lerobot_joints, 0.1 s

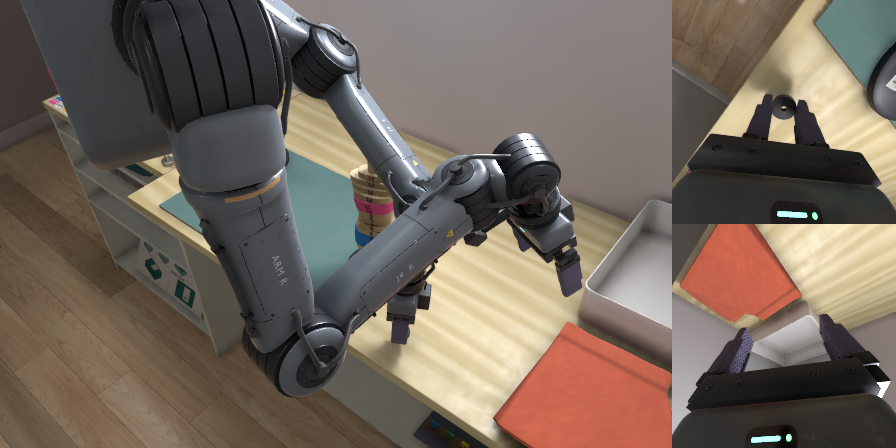R joints -2 6 -15 113 29 -90 -13, 469 -215 287, 34 0 -94, 0 100 0, 94. L joints 47 -9 -110 52 -57 -24 119, 301 -60 50, -6 3 -100, 54 84 0, 33. Torso joints 747. Base. Camera -22 -716 948, 24 72 -65, 93 -37 -7
{"right_j1.pos": -1.6, "right_j2.pos": 6.4, "right_j3.pos": -14.9, "right_j4.pos": 112.8, "right_j5.pos": 29.1, "right_j6.pos": -90.3, "right_j7.pos": -12.8, "right_grip.pos": 100, "left_j1.pos": 46.7, "left_j2.pos": -8.7, "left_j3.pos": -110.5, "left_j4.pos": 52.2, "left_j5.pos": -56.6, "left_j6.pos": -24.2, "left_j7.pos": 118.9, "left_grip.pos": 35, "t1.pos": 747.4, "forward.pos": 0.0, "left.pos": 0.0, "turn_left.pos": 0.0}

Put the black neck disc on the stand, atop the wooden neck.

{"right_j1.pos": -1.6, "right_j2.pos": 6.4, "right_j3.pos": -14.9, "right_j4.pos": 112.8, "right_j5.pos": 29.1, "right_j6.pos": -90.4, "right_j7.pos": -12.8, "right_grip.pos": 100, "left_j1.pos": 51.6, "left_j2.pos": -3.3, "left_j3.pos": -106.1, "left_j4.pos": 62.7, "left_j5.pos": -63.3, "left_j6.pos": -25.5, "left_j7.pos": 123.0, "left_grip.pos": 0, "t1.pos": 747.4, "forward.pos": 0.1, "left.pos": 0.1, "turn_left.pos": 0.0}
